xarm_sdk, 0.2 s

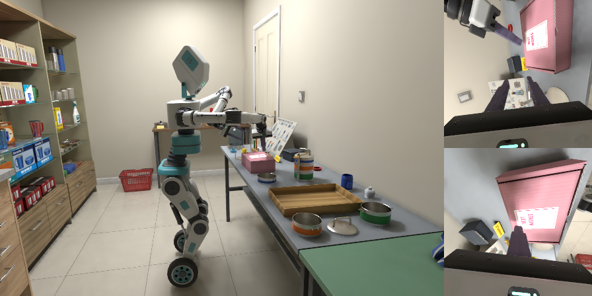R 567 -40 131, 19 45 -87, -97 20 -11, 0. L 442 65 211, 88 11 -47, -47 -6 -88, 50. Base. Camera 179 -1843 558, 5 97 -22, 100 -6 -3
right.set_servo_cartesian([567.2, -40.2, 130.9, -172.7, 28.3, -98.0])
right.set_gripper_position(0)
left.set_servo_cartesian([442.3, 65.1, 210.9, -118.1, 0.1, -82.9])
left.set_gripper_position(333)
base.move(0.0, 0.0, 0.0)

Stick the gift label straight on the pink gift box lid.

right.set_servo_cartesian([553.9, -64.8, 172.9, -172.7, 28.3, -97.9])
right.set_gripper_position(266)
left.set_servo_cartesian([440.0, 85.2, 236.9, -118.0, 0.1, -82.8])
base.move(-0.1, 0.0, 0.0)
